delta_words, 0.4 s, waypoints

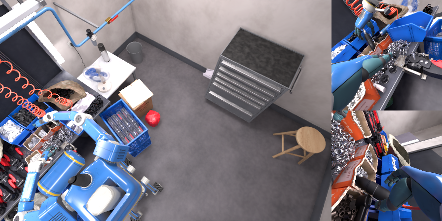R -1083 1421 532, -50 81 30, -78 -26 -57, 57, tips 15 10 125, 21 83 125, 5 83 125. L -945 1487 260, 15 99 4, 48 -4 -88, 35, tips 69 -87 87, 32 -133 107, 6 -143 113. Base. Camera 1559, -1 91 42, 100 1 0

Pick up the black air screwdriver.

R left 13 down 21 away 8 tipaway 0 close 1t500500499i500500500m500500500 L right 0 close 1i500500499m500501501 B500500500
